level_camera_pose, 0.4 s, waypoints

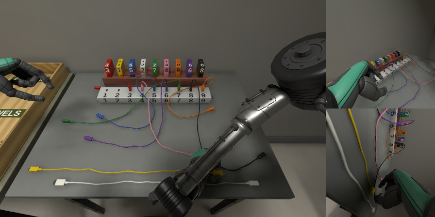R 163 488 167, 78 63 -2, 2 1 100, 12, tips 15 28 125, 15 66 126, 6 43 75, -10 40 66, -21 39 59. L -312 281 298, 58 81 3, -32 26 -91, 12, tips 15 -27 124, 15 -66 125, 6 -44 74, -10 -40 66, -21 -39 60. Base. Head 0 44. Camera 519, 0 76 65, 100 0 0
R541622292578563498502501600012t500500500i500500500m500500500r500500500l500500500 L422570324558581503468526409012t500500500i500500500m500500500r500500500l500500500 B500500500 E500500

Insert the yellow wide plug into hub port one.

R541628292578563498502501600012m500500499r499500500l500500501 L422570325558582503468526409012l501500500
